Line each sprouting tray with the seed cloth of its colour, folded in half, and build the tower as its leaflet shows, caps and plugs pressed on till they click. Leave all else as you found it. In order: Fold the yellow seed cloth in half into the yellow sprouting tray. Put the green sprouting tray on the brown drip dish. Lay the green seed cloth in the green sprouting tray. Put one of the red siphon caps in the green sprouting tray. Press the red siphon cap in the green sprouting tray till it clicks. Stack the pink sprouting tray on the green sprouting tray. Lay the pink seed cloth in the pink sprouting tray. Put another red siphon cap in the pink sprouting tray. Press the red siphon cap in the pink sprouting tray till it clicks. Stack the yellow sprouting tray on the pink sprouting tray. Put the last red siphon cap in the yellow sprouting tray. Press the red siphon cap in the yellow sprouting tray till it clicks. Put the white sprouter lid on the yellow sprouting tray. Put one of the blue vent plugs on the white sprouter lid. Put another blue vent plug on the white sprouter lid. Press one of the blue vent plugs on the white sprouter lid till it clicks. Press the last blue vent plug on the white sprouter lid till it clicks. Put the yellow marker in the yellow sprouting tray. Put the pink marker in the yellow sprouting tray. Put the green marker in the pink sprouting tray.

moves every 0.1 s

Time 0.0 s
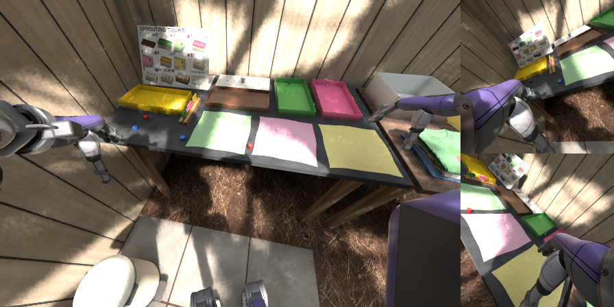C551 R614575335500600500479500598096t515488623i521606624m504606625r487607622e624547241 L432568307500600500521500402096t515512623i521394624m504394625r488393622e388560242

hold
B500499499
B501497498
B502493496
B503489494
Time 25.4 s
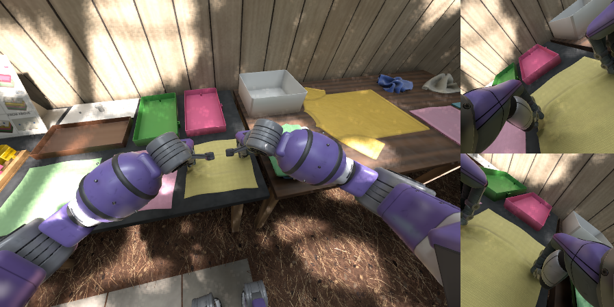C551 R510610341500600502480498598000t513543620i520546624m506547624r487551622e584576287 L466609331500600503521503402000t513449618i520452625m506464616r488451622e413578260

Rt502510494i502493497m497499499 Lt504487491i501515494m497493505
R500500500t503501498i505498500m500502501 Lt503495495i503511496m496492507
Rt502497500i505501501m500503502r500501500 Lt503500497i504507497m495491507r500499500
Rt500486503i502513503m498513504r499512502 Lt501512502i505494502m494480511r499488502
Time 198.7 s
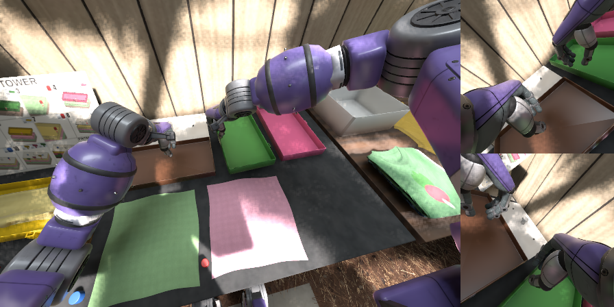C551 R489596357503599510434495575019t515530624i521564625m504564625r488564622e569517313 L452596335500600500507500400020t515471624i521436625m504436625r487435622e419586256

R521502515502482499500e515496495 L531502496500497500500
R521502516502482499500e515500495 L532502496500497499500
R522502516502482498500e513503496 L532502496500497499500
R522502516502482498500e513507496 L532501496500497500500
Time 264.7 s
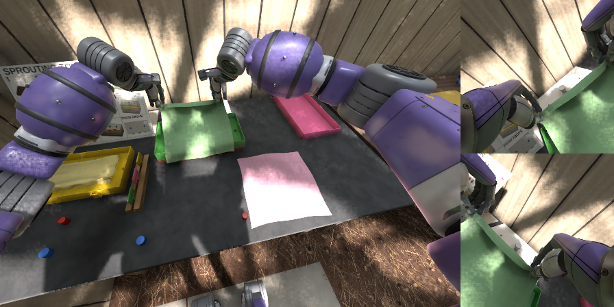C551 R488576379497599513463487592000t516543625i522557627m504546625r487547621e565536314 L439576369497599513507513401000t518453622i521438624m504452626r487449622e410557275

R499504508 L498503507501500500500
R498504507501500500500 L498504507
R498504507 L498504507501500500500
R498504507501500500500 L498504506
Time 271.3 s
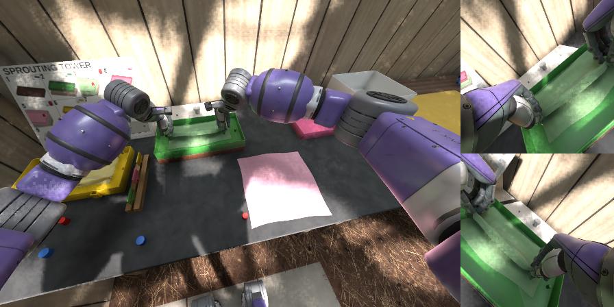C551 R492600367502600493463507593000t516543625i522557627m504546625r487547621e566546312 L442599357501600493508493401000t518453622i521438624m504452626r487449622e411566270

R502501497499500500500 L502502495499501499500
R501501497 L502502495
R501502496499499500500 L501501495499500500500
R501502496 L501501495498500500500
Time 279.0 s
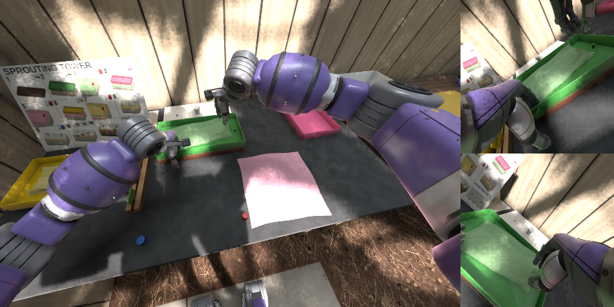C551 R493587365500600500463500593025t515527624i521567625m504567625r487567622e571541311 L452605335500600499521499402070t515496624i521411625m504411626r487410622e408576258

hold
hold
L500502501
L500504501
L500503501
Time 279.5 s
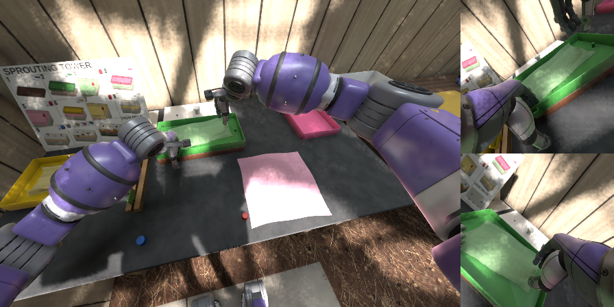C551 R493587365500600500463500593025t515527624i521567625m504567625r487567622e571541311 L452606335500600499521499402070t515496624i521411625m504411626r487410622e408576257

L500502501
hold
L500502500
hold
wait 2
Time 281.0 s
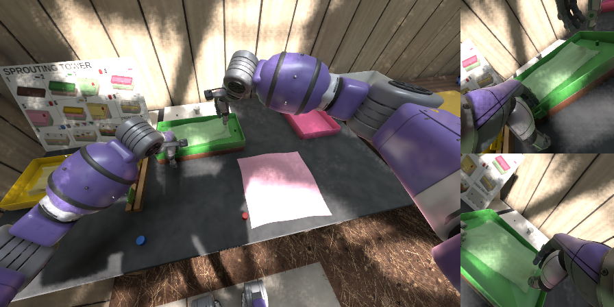C551 R493587365500600500463500593025t515527624i521567625m504567625r487567622e571541311 L450606337500600499521499402070t515496624i521410625m504411625r487410622e407576257

R500500500 L497501502
L497501501
L497501501
L497501501
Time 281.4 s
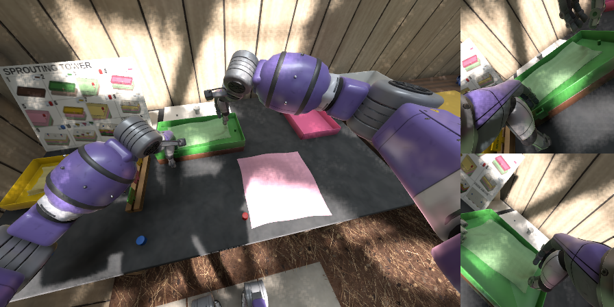C551 R493587365500600500463500593025t515527624i521567625m504567625r487567622e571541311 L449606337500600499521499402070t515496624i521410625m504411625r487410622e407575257

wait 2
Li500500499
hold
L500499500
L500496500
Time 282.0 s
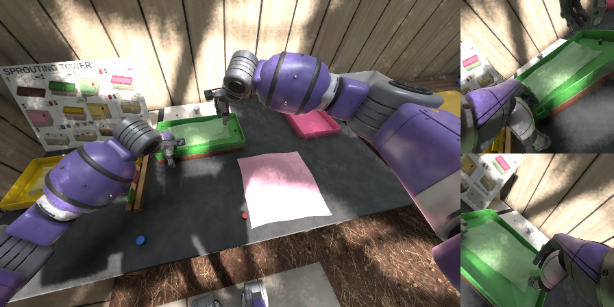C551 R493587365500600500463500593025t515527624i521567625m504567625r487567622e571541311 L449606337500600499521499402070t515496624i521411625m504410625r487410622e406575257

L500494500i500500501
L500493500
L501489499
L502483497
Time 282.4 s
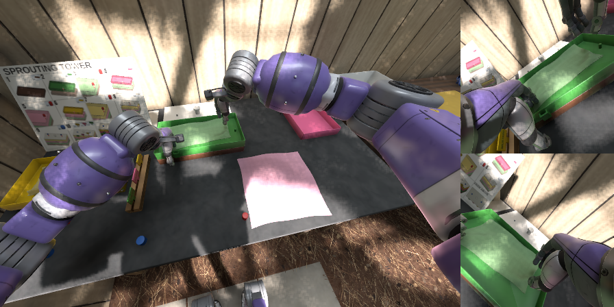C551 R493587365500600500463500593025t515527624i521567625m504567625r487567622e571541311 L449602337500600499521499402070t515496624i521410626m504410625r487410622e406574258

L504479495
L504479494
L504478495
L505478495
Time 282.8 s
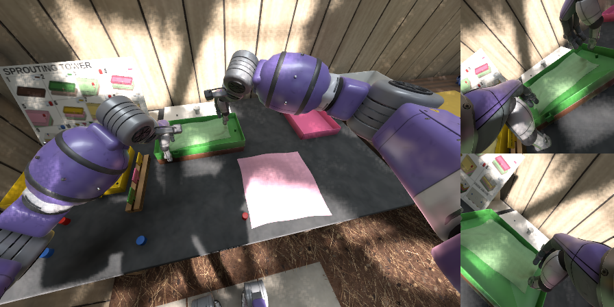C551 R493587365500600500463500593025t515527624i521567625m504567625r487567622e571541311 L451593334500600499521499402070t515496624i521410626m504410625r487410622e406572260

L504484496
L502492498
hold
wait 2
Lt500502500i499498500m500506499r500501500
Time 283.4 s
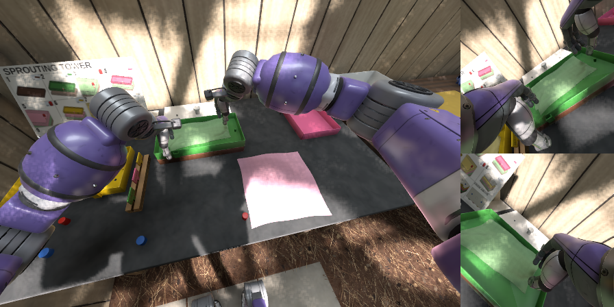C551 R493587365500600500463500593025t515527624i521567625m504567625r487567622e571541311 L451589334500600499521499402070t515496624i521410626m504410625r487410622e406571262

Lt500507500i497492500m500522491r500516497
Lt500512500i495487499m501542469r501541479
Lt500514499i495487498m502539455r502547455
Li497492498m502523460r503531451
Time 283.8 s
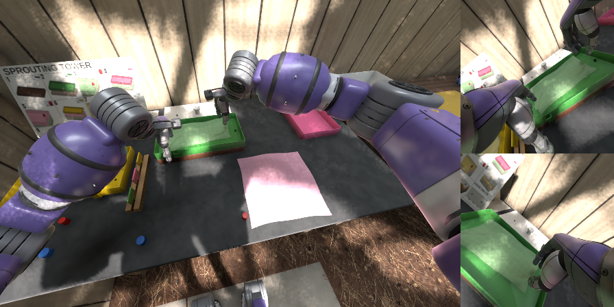C551 R493587365500600500463500593025t515527624i521567625m504567625r487567622e571541311 L451589334500600499521499402068t515505624i517400625m505444606r487440611e406571262

Lm501506478r502511469
Lm500501492
Lr500500494
R501500500t500502500i500498500m500499500r500498500 L501500499t501499500i500506501m500500499
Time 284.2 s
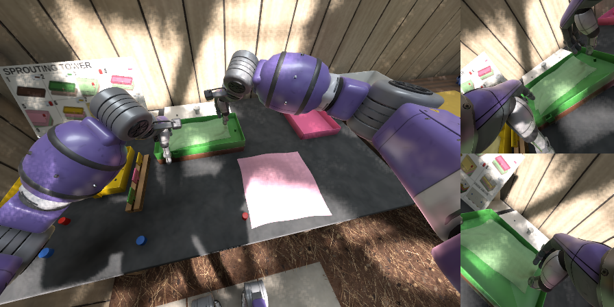C551 R493587365500600500463500593025t515527624i521567625m504567625r487567622e571541311 L451589334500600499521499402071t515511623i515394624m506457575r490460570e406571262

R510499502500497500500m499500500r500497500 L509500492500504500500t501494501i500513502
R522498504500494500500t500506499i500496499m500499500 L519501484500509500500t500489501i500517501r500500499
R530497505500492500500t500502500i500498500m500498500 L525502479500511500500t500485501i500515501
R531497505500492500500t500503499i500498499m500499500 L526502479500511500500t500487500i500512500e500503498
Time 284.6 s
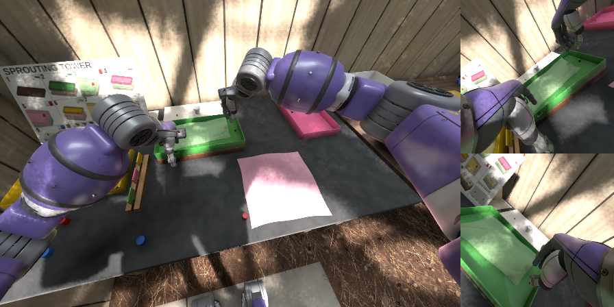C551 R501586366500600500456500590019t515531624i521564625m504566625r487564622e578541309 L458590328500600499510499401052t515501625i515412625m506457574r490460566e407572260

R530497506500492500500t500499500i500500501 L525501479500511500500t500488500i500513500
R529497506500492500500m500499500 L524501479500512500500t500488500i500512500
R530497506500492500500 L526502478500512499500t500488500i500511500
R530497505500492500500 L526503478500512499500t500489500i500505500
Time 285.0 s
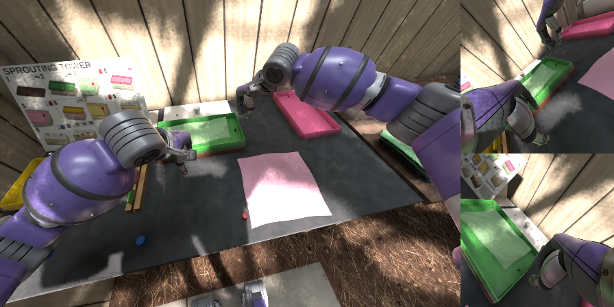C551 R514584369500600500445500584019t515530624i521564626m504564625r487564622e588540304 L469590318500600500493500400030t515486625i515426626m506457574r490460566e408574260

R529497505500493500500e517494490 L525502479500511500500t500491500i500504500
R530497505500493500500i500500499e516493490 L525502479500511500500t500499499i500505499
R530497506500492500500 L525501479500512500500t500501500i500501500
R530498505500492500500 L525502479500512500500t500501500
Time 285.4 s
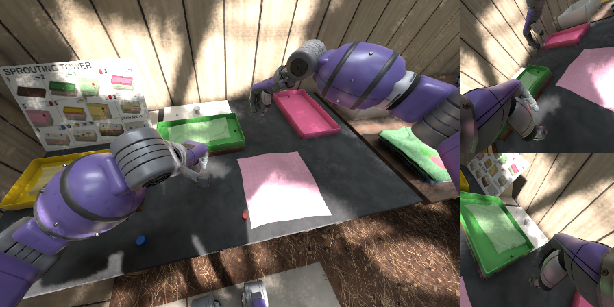C551 R527584371500600500436500577018t515530624i521563625m504564625r487564622e595538300 L480591309500600500475500403021t515480624i516431625m506457574r490460566e411577260

R530499506500491500500 L525506481499511500500t500495500i500503500m500500499
R531501507500489500500 L525510482499511500500t500499500i499500500m500499500
R532503507500488500500 L524512484500512500500t500498500i500502500m500500501
R532503506500489500500 L524513484500512500500t500499500i500498500m500500501
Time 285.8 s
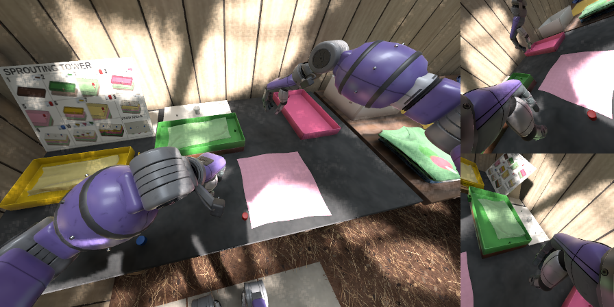C551 R540584374500600500425500566018t515530624i521564625m504564625r487564622e598538297 L491595301500600500459500409020t515478624i515431625m506456574r490460566e416580261

R532502506500489500500 L524513483500512500500i500499500
R531502507500488499500 L523512484500511499500
R531503507500488499500 L523513484500511499500
R531503507500488500500 L524513484500512500500e510505502
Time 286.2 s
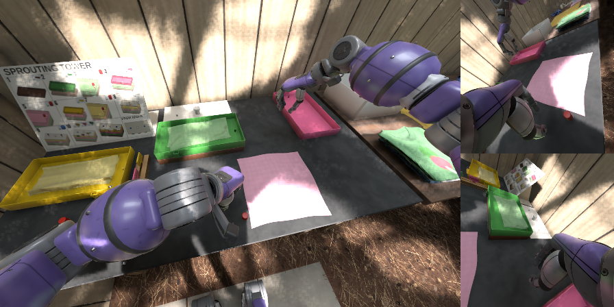C551 R554585377500600500415500552018t515530624i521564625m504564625r487564622e598539297 L501601294500600500444500417019t515477624i515430625m506457575r490460566e420583260

R531502507500488500500 L524512484500512500500
R531502507500489499500 L523512484500511500500
R521502505500492499500 L516508489499507500500
L506503496
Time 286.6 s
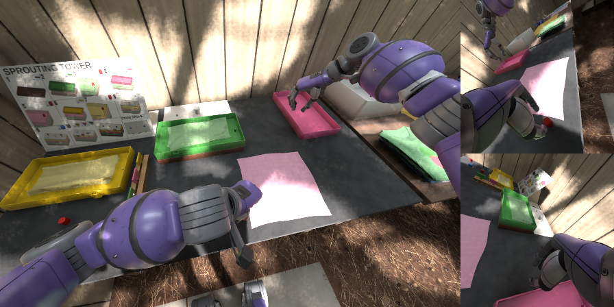C551 R566586380499600500408499539019t515530624i521564625m504564625r487564622e593539301 L511605288499600500432499426019t515477624i515430625m506457575r490460566e425585261

R501500500 L500501500500501499500
L499500500
R500500500
L500500500
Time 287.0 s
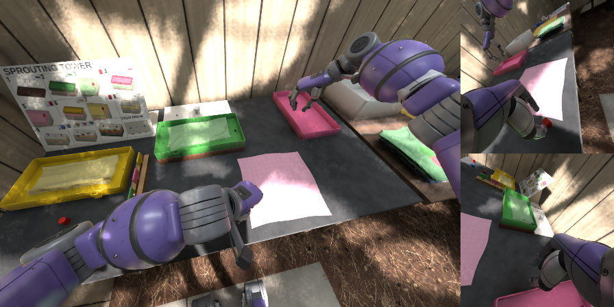C551 R566586380500600500408500538019t515530624i521564625m504564625r487564622e593539301 L511605288500600500432500427019t515477624i515430625m506457575r490460566e424585261

L500504500
L500510500
L501513500
L501512499500499500500
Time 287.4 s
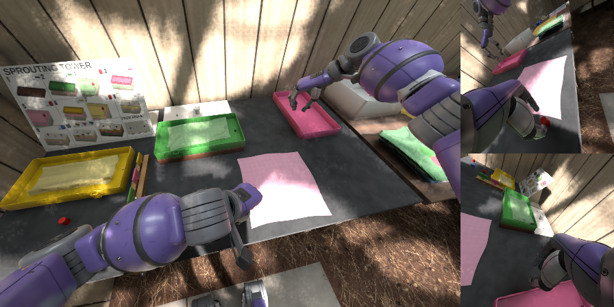C551 R566586380500600500408500538019t515530624i521564625m504564625r487564622e593539301 L511609288500600500432500427019t515477624i515430625m506457575r490460566e424586259

L500512499
L500513499
L500508500
L500503500
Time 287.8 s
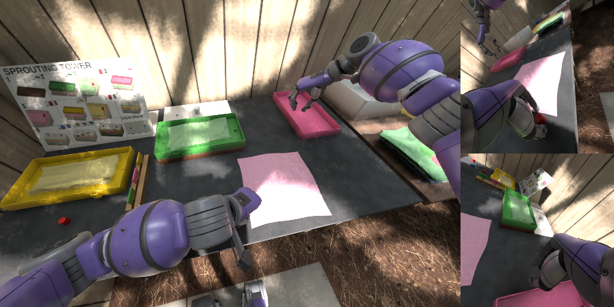C551 R566586380500600500408500538019t515530624i521564625m504564625r487564622e593539301 L511614287500600500432500426019t515477624i515430625m506457575r490460566e423588256

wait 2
Lt500499500i500501500
Lt500495500i500505500
hold
Li500505500
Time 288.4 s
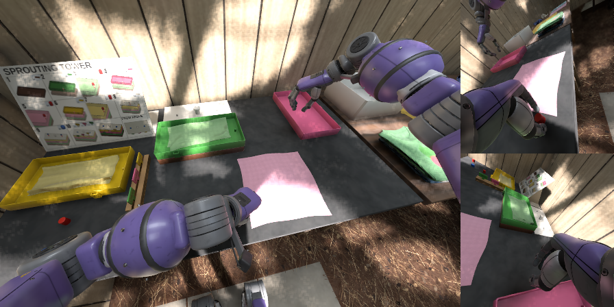C551 R566586380500600500408500538019t515530624i521564625m504564625r487564622e593539301 L511614287500600500432500426014t515474624i516433625m506457575r490460566e423588256

Lt500496500i500505500
Lt500496500i500505500
Li500505500
Lt499496500i500505500
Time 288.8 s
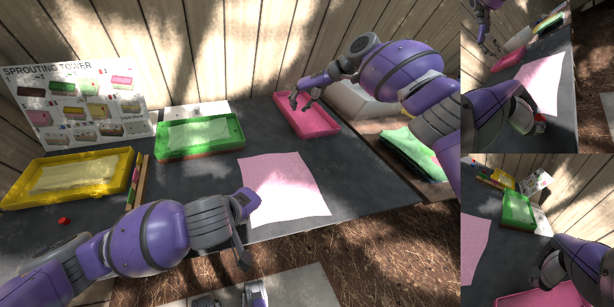C551 R566586380500600500408500538019t515530624i521564625m504564625r487564622e593539301 L511614288500600500432500426007t516470624i516438626m506457575r490460566e423588256

Lt499496500i500506500
Lt501488497i502512496m500500499r500500499
Lt503474489i505526487m500500497r500500497
Lt505461479i508537477
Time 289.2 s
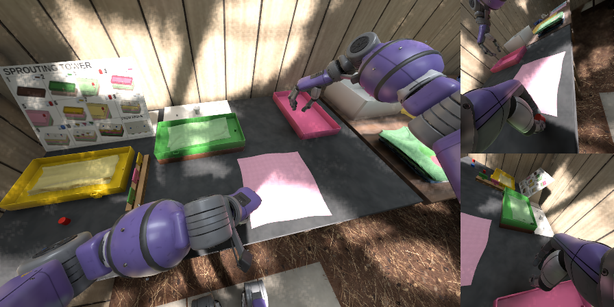C551 R566586380500600500408500538019t515530624i521564625m504564625r487564622e593539301 L511614288500600500432500426004t515468624i516442625m506456574r490460565e423588256

Lm500500497r500500497
Lt506461479i508536478m500500497r500500497
Lt507462480m500500497
Lm500500497r500500497
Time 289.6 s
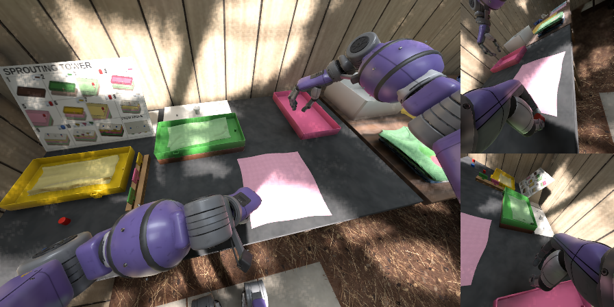C551 R566586380500600500408500538019t515530624i521564625m504564625r487564622e593539301 L511614288500600500432500426002t514467624i516442625m506456570r490460561e423588256

hold
Lm500500497r500499497
hold
hold
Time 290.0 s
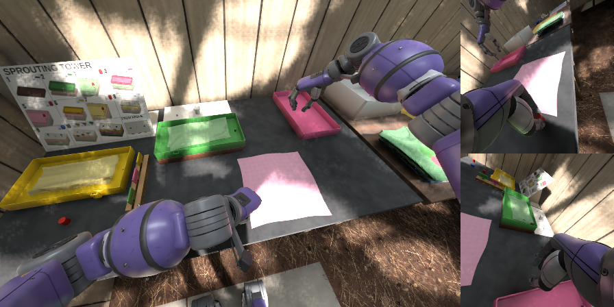C551 R566586380500600500408500538019t515530624i521564625m504564625r487564622e593539301 L511614288500600500432500426003t515467624i516442625m506456566r490459558e423588256

L500493500m500500497r500499498
L500485500
L500482500501501501500
L500483502501500501500m500499498r500499499
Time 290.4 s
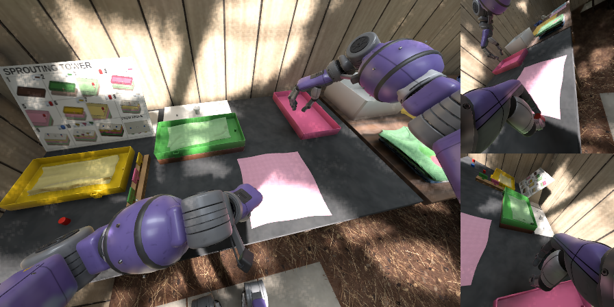C551 R566586380500600500408500538019t515530624i521564625m504564625r487564622e593539301 L511609288500600500432500427003t515467624i516442625m506456564r490458556e424587258

L500484514500495500500e506493514
L499485527500491500500
L498485533500489500500
L498484533500488500500
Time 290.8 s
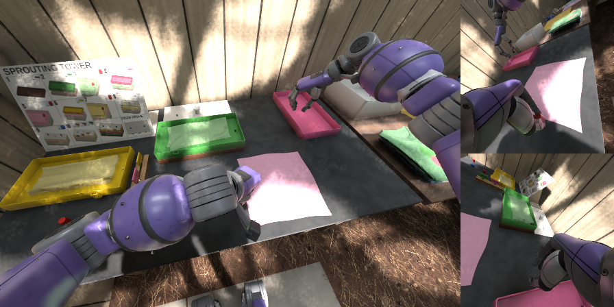C551 R566586380500600500408500538019t515530624i521564625m504564625r487564622e593539301 L511602297500600500440500420003t515467624i516442625m506455563r490457555e428584265

L498484533500488500500
L498485533500488500500
L498485533500488500500
L498486532500489500500
